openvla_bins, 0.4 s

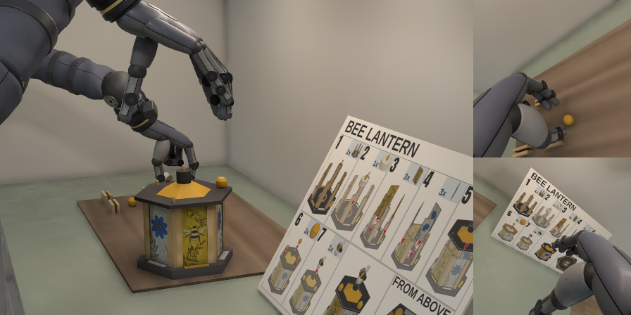R -78 -58 966, 1 98 22, 97 -7 25, 96, tips 15 -12 123, 21 106 124, 4 106 125, -13 107 122, -28 104 102. L -126 50 1604, 1 98 22, -87 11 -48, 32, tips 15 -23 125, 24 -70 126, 6 -70 125, -10 -40 66, -21 -39 59. Camera 470, -1 -98 -22

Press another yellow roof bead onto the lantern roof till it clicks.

128 128 128 128 128 128 255 128 128 128 128 128 128 128 128 128 128 128 128 128 128 128 129 133 129 128 128 128 85 128 128 128 128 128 128 128 128 128 128 128 128 128 128 128
